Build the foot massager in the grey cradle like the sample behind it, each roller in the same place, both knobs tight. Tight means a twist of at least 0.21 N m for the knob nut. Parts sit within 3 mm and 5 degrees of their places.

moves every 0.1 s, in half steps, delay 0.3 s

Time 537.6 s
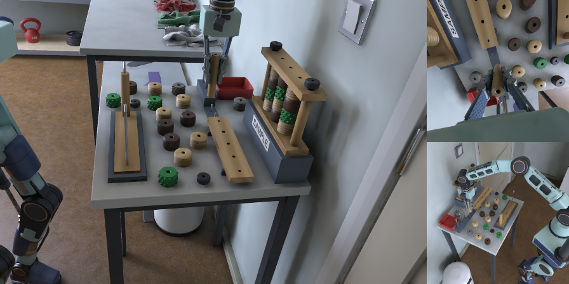C535 R509602479500600499402500479020e437500440

R446466410
R446468410
R446466410
R448466412
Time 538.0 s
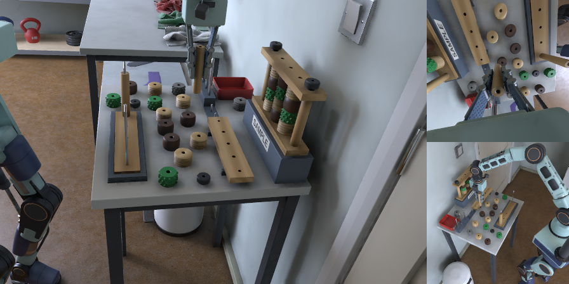C535 R498592461500600500402500478020e426484427

R448466412
R448466412
R448464412
R448462412
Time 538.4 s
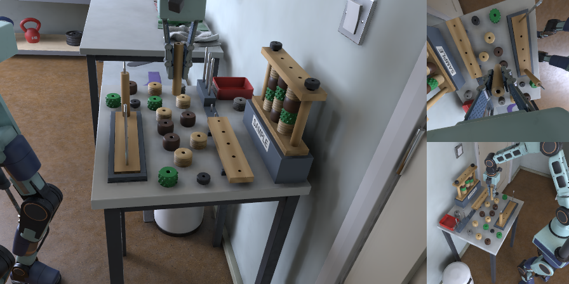C535 R486585441500600500402500478020e412473418

R451464417
R460472432
R471480453
R485488475
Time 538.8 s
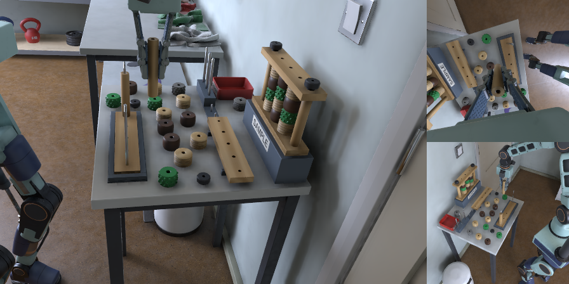C535 R474577422500600500402500478020e398465413

R495496491
R500500497
hold
hold
